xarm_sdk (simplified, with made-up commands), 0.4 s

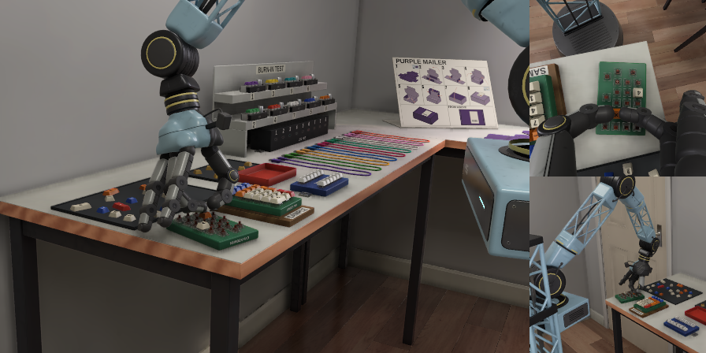R 596 -35 34, -33 19 -92, 51 86 0, 6, tips 0 -17 157, 30 112 167, 0 12 159, -30 111 168. Camera 286 900 340, 21 -95 -24, -97 -23 4
arm.set_servo_cartesian([596.0, -34.7, 33.8, -179.9, -22.5, 149.5])
arm.set_gripper_position(33)
arm.move_thumb(0.0, -17.4, 156.8)
arm.move_index(30.3, 112.2, 167.3)
arm.move_middle(0.0, 11.8, 158.5)
arm.move_ring(-30.3, 111.0, 167.8)

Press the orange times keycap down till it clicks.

arm.set_servo_cartesian([598.6, -36.5, 37.5, -179.9, -22.5, 149.5])
arm.set_gripper_position(0)
arm.move_thumb(0.0, -12.1, 158.0)
arm.move_index(30.3, 125.2, 157.3)
arm.move_middle(0.0, 7.9, 160.4)
arm.move_ring(-30.3, 124.5, 157.0)
